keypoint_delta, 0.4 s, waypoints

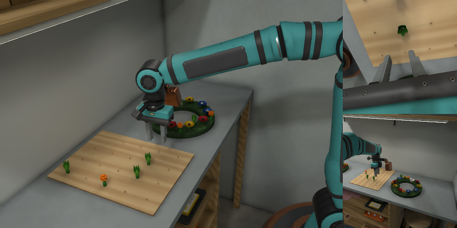R -71 600 871, 0 100 0, -93 0 37, 37. Camera 692, -2 51 86, 100 4 0

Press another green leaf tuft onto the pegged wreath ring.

R468515465499499502498499499
